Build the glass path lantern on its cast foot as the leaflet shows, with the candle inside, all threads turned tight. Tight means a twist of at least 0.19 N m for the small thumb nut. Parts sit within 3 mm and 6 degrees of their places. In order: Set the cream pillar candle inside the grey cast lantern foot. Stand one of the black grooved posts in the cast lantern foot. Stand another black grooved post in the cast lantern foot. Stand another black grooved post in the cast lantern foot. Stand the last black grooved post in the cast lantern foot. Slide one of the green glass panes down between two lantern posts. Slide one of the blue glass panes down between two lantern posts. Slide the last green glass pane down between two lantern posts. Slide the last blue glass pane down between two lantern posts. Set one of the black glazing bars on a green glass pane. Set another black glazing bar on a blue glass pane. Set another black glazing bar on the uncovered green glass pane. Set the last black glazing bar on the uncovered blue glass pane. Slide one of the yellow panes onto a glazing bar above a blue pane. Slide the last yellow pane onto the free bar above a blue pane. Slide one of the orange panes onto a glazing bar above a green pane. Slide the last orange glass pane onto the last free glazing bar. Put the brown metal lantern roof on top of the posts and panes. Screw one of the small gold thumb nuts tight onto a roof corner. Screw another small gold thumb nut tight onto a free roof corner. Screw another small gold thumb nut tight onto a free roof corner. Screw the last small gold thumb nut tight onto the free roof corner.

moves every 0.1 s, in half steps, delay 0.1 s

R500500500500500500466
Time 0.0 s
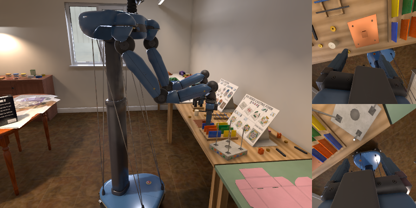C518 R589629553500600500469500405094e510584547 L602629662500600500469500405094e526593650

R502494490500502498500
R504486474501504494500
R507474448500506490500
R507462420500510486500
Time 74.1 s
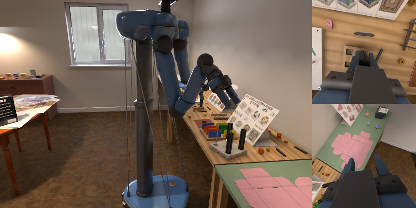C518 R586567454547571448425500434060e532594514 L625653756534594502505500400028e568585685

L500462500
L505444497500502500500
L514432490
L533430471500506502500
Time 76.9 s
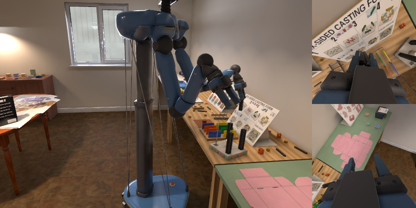C518 R586567454547571448425500434060e532594514 L668609614534593486438511422028e579593634

L438476385496516497500
L431476389496518497500
L424478394496518497500
L417476401496518497500
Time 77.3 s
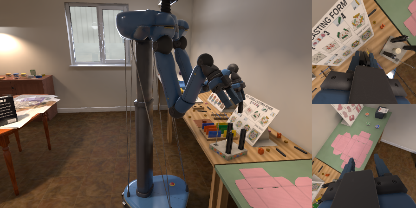C518 R586567454547571448425500434060e532594514 L654604589534592481429512430028e573595627

L412476407496518497500
L406478416494518497500
L403478423494518497500
L400480431494518499500
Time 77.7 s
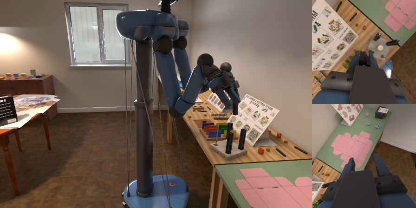C518 R586567454547571448425500434060e532594514 L634599568534590473421512440028e566596623

L398484439494516501500
L403494450496516501500
L415506462498514502500
L441520476499508504500
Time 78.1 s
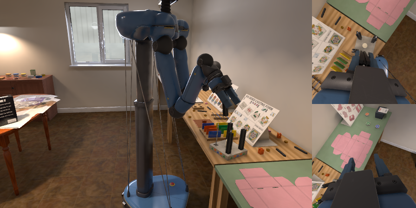C518 R586567454547571448425500434060e532594514 L612596554531589466414511450028e559597621

L467530489501506504500
L488534496
L498530500
L500516502
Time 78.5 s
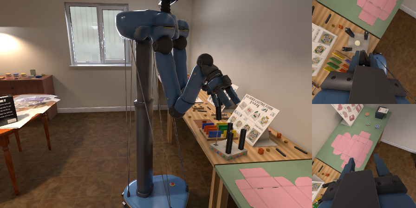C518 R586567454547571448425500434060e532594514 L603601550527590465411509455028e555598625

L500504502
hold
hold
hold
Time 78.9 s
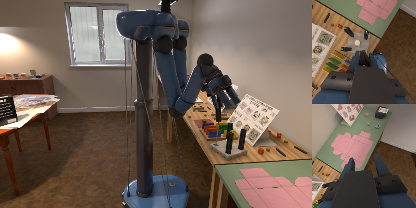C518 R586567454547571448425500434060e532594514 L603604550527590465411509455028e554599626

hold
L498508498
L496516497
L496518499
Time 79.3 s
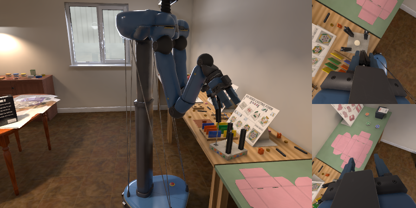C518 R586567454547571448425500434060e532594514 L603605550527590465411509455028e554599626

L498516502
L498514502
L496514499
L498512500
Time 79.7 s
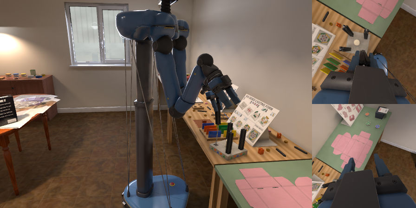C518 R586567454547571448425500434060e532594514 L602609550528590465411510455028e552599628

L500512498501500506500
L511512496505500517500
L519512493508500526500
L515506494505500519500
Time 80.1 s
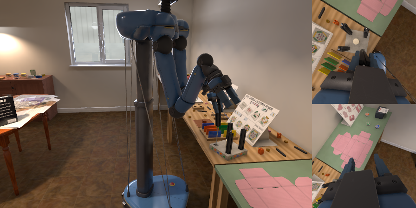C518 R586567454547571448425500434060e532594514 L604612550520592468411504455028e554599627

hold
hold
L498498500498500498500
L500500500
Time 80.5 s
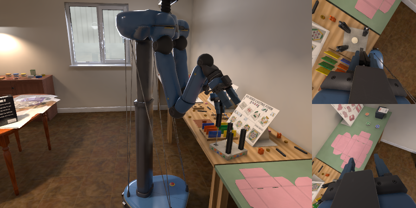C518 R586567454547571448425500434060e532594514 L605612549515594469411500455028e557598623

L500514500
L500532500
L500554500
L500570500
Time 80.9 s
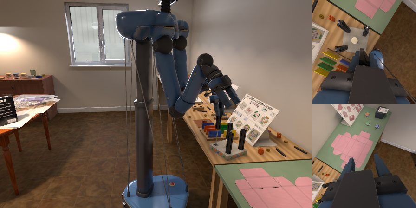C518 R586567454547571448425500434060e532594514 L605617549516594469411500455028e556598625

L500578500
L500580500
L500576500
L500570500
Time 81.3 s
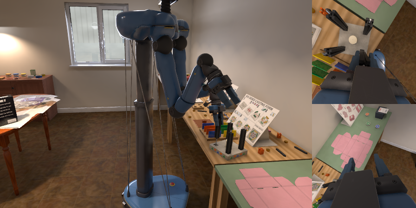C518 R586567454547571448425500434060e532594514 L606635549515594469411500455028e552599630

L500554500
L500536500
L498524500
L498516500
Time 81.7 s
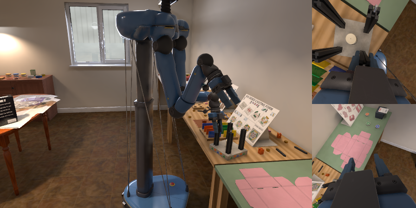C518 R586567454547571448425500434060e532594514 L606646549516594469411500455028e551600632

L498508500
hold
hold
L498502500502500500516
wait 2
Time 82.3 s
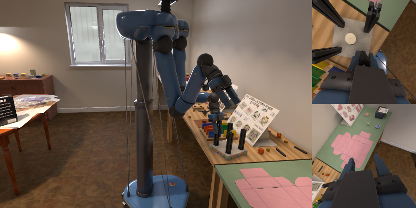C518 R586567454547571448425500434060e532594514 L606648549516594469411500455028e551600632

hold
hold
hold
hold
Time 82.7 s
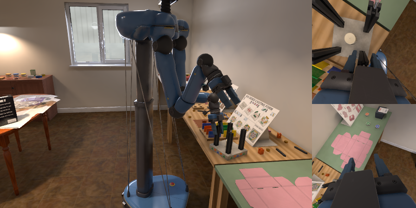C518 R586567454547571448425500434060e532594514 L605648549516594469411500455044e551600632

hold
hold
L500500500
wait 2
L500480500
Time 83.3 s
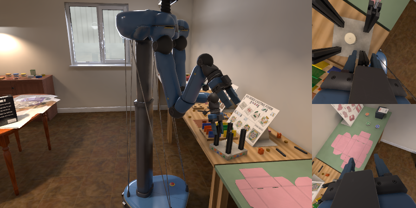C518 R586567454547571448425500434060e532594514 L605648549516594469411500455044e551600632

L500458500
L500432500
L500414500
L502422502500496500500
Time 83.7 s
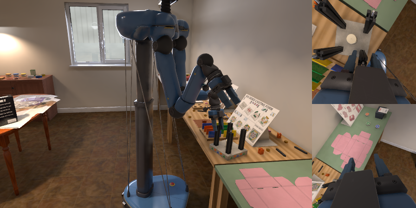C518 R586567454547571448425500434060e532594514 L605639549516594469411500455044e551600631

L505440507502490502500
L516462525507476505500
L531484548509462506482
L547508572511450508500
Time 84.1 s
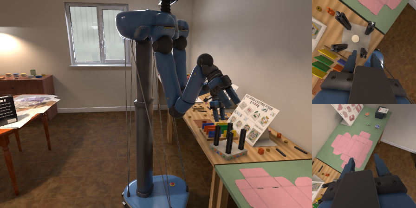C518 R586567454547571448425500434060e532594514 L607625552517595473416500446044e554599628

L558524594512442512500
L562536603512442514500
L562542603510442514500
L561546601508442513500
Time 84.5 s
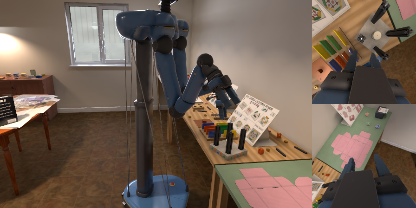C518 R586567454547571448425500434060e532594514 L619630571516598488445499417033e556599630

L559550597508444515500
L556556592505444517500
L547562583504444515500
L533560556502454511500
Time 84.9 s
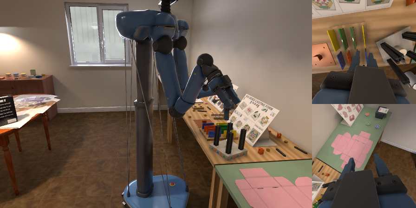C518 R586567454547571448425500434060e532594514 L632641592506600498486499401026e560599632

L518556529501468508500
L508546511499484504500
L502534502
L498518500
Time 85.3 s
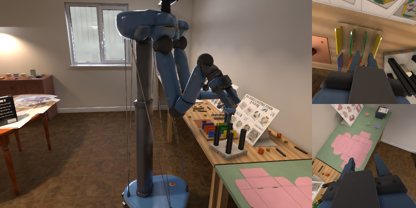C518 R586567454547571448425500434060e532594514 L637653601500600500511500401026e564598632

hold
hold
hold
hold
L500510500
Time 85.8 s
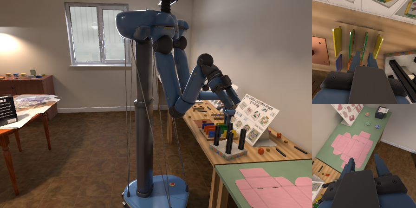C518 R586567454547571448425500434060e532594514 L637656601500600500511500401026e564598632

L500522500
L500532502
L500538502
L500532500
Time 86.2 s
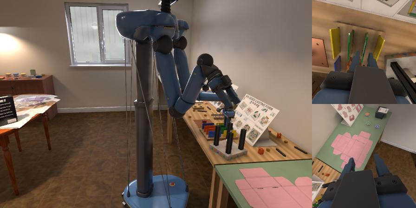C518 R586567454547571448425500434060e532594514 L637660601500600500511500401026e564598632

L500520500500502500474
L500510500
L500504500
hold
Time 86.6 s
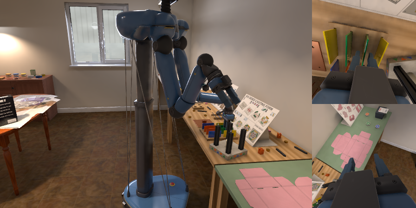C518 R586567454547571448425500434060e532594514 L637665601500600500510500401026e564598632

hold
hold
hold
hold
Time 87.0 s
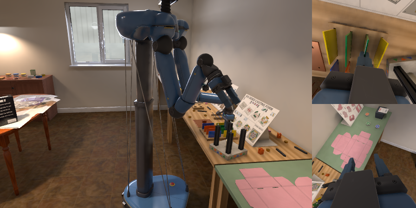C518 R586567454547571448425500434060e532594514 L637666601500600500510500401003e564598632

L500482500
L500460500500498500500
L498434498500496500500
L499410496500494498500
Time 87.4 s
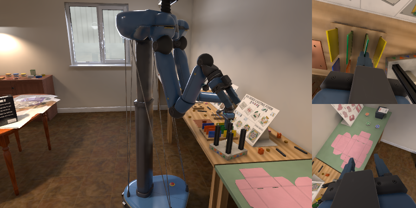C518 R586567454547571448425500434060e532594514 L638661601500600500511500401003e564598632

L498392488500492498500
L496386475500490498500
L497388459497488491500
L497394445493488483500
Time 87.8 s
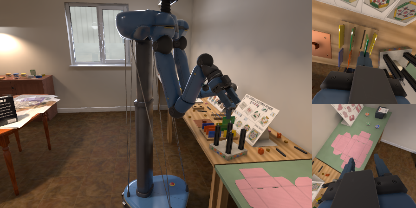C518 R586567454547571448425500434060e532594514 L637639598502600500517499401003e565598631

L495404428487488480500
L494414414485488479500
L490428401484490483500
L487444393485492490500
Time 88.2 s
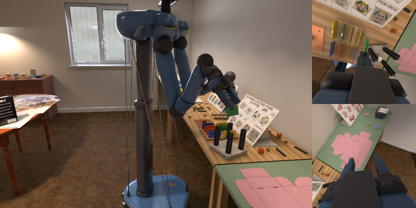C518 R586567454547571448425500434060e532594514 L636617583517598492525488404003e567596626

L486456388489492494500
L484466386492490499500
L480476383497490504500
L480484387501490508500
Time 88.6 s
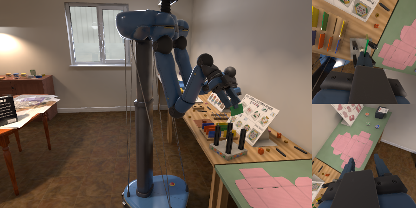C518 R586567454547571448425500434060e532594514 L632607558523596486531479407003e571592614

L480498399504490511500
L483516420512490514500
L488536449518490515500
L492546476520490515500
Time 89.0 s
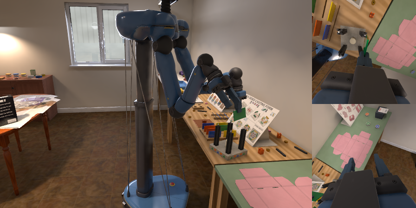C518 R586567454547571448425500434060e532594514 L628607535516598493540487409003e576584598

L495544493514494512500
L498532500
L499516504
L499504504
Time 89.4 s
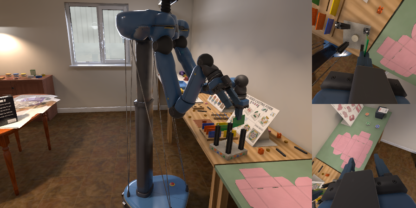C518 R586567454547571448425500434060e532594514 L627616532508600504545500411003e578579593

hold
L500500500
hold
hold
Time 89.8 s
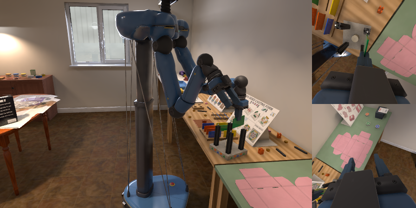C518 R586567454547571448425500434060e532594514 L627616532508600504545500411003e578580593

hold
hold
L500510500
L500520498
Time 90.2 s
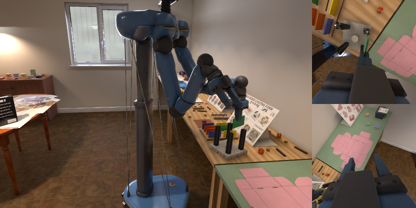C518 R586567454547571448425500434060e532594514 L627617532508600504545500411003e578580593

L500524500
L500522500
L500522500
L498518500
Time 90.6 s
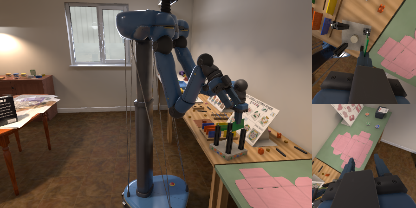C518 R586567454547571448425500434060e532594514 L627622532508600504545500411003e578580594

L496510499
L496506499500500502500
L500506500497500508500
L504506503494500511500
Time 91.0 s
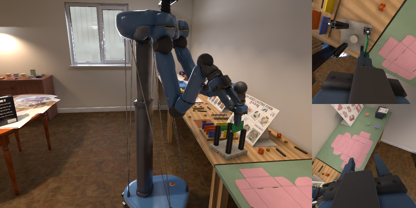C518 R586567454547571448425500434060e532594514 L626625532506600503545500411003e577581594

L506512503494500509500
L506514503497500506500
L502508502
L500502500
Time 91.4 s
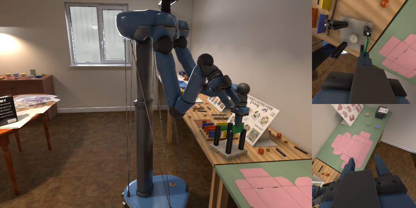C518 R586567454547571448425500434060e532594514 L628628532500600500545500411003e580580595

hold
hold
L500514500
L500536500
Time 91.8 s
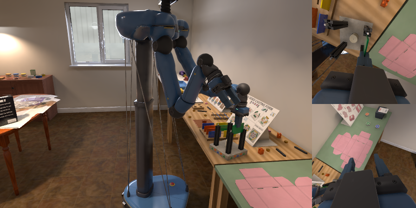C518 R586567454547571448425500434060e532594514 L628628532500600500545500411003e580580595

L500558502
L500574502
L500582500
L500580500498500500500
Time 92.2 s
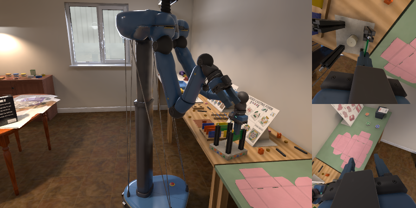C518 R586567454547571448425500434060e532594514 L628640532500600501545501411003e579581596

L500566500
L500552500
L498536500
L498522500
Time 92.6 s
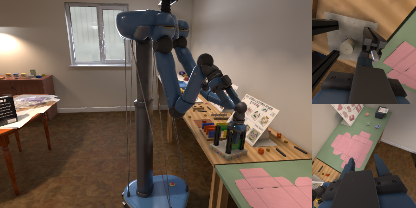C518 R586567454547571448425500434060e532594514 L628657532500600500545500411003e580579594

L500510500
hold
hold
hold
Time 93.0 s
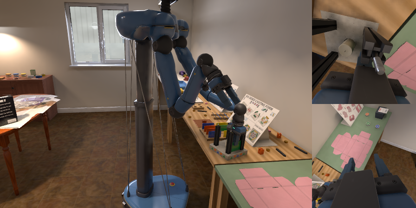C518 R586567454547571448425500434060e532594514 L628659532500600500545500411003e581579594

L500502500500500500523
hold
hold
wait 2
L500498500
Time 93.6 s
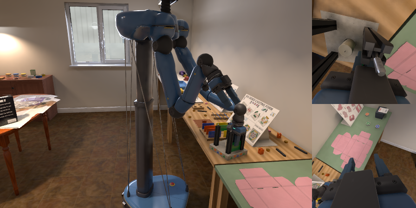C518 R586567454547571448425500434060e532594514 L628659532500600500545500411014e581579594

hold
hold
hold
L500482500
L500462500
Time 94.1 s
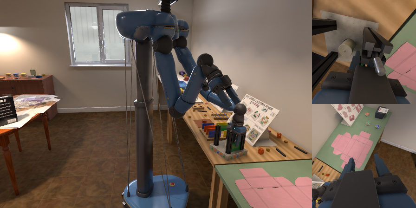C518 R586567454547571448425500434060e532594514 L628658532500600500545500411026e581579594

L500436500
L500412500
L500402502
L500404502
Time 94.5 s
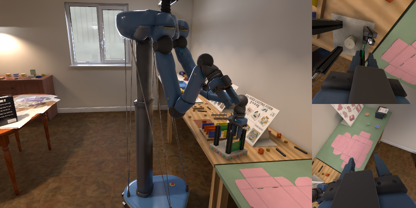C518 R586567454547571448425500434060e532594514 L628645532500600499545499411026e579581596

L497422504502502500500
L496446510502504500500
L491470529500508502500
L483490554500512502500
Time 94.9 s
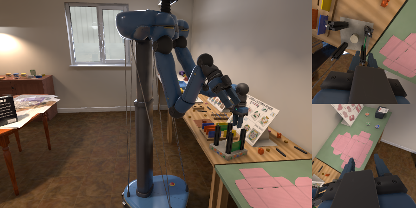C518 R586567454547571448425500434060e532594514 L627627534500600499543499410026e579581596

L473510581502516500500
L466524600502518500500
L463532605500518500500
L463538605500516500500
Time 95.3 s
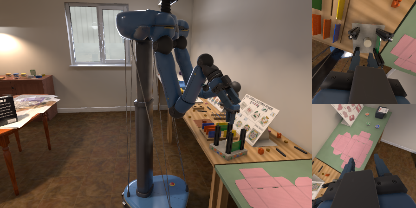C518 R586567454547571448425500434060e532594514 L621630553500600500531500405026e572590609

L465546604500516500500
L466550600502516500500
L467554594502516500500
L472556583500516500500
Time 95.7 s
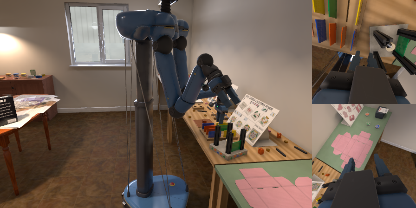C518 R586567454547571448425500434060e532594514 L613640576500600500519500402026e558598628

L481556556500512500500
L492552527502508500500
L496542510
L500532502
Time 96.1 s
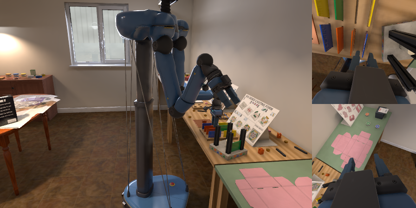C518 R586567454547571448425500434060e532594514 L609652586500600500511500401026e549600637

L500518498
hold
hold
hold
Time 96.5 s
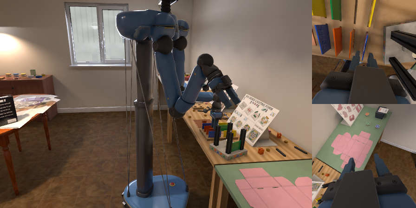C518 R586567454547571448425500434060e532594514 L609656586500600500511500401026e548600638

hold
hold
L502510500
L504522501
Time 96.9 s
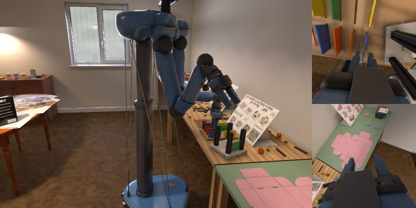C518 R586567454547571448425500434060e532594514 L609656586500600500511500401026e548600638

L502532500
L500538500
L500532500
L500520500498500498500
